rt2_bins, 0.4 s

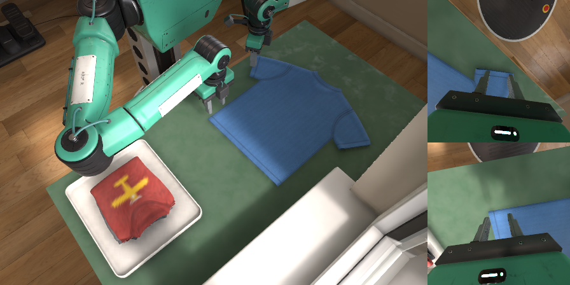R 399 -137 55, 1 1 -100, 5 100 1, 40. L 341 104 34, 0 0 -100, -47 88 0, 41. Base. Camera 834 -524 846, -38 32 -87, 69 72 -3

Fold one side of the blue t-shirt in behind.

0 128 128 128 128 128 128 161 130 128 120 128 128 128 161 128 128 128
